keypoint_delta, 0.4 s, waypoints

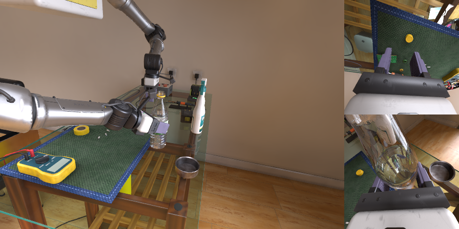R -25 289 590, 73 41 55, 61 0 -79, 59. L -84 274 860, 0 100 0, -13 0 -99, 46. Base. Camera 421, 3 38 92, 100 -8 0

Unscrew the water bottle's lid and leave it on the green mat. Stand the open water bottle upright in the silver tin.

R564498449505502493497503501 L500500500501500499500500499
